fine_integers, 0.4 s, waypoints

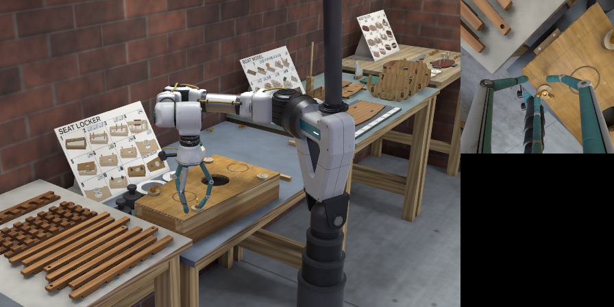R 429 -112 127, 1 1 -100, -66 -75 -1, 46, tips 0 -29 200, 25 15 199, -26 15 199. Base. Camera 995 1454 971, -38 -85 -37, -92 40 1
42934,-11225,12669,-29310,11091,-54,4623,0,-2937,19962,2532,1466,19905,-2608,1468,19918,0,0,0

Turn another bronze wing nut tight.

43274,-12469,12670,-26598,16667,-2,3184,0,-2919,19915,2520,1397,19897,-2139,1257,19913,6,0,0
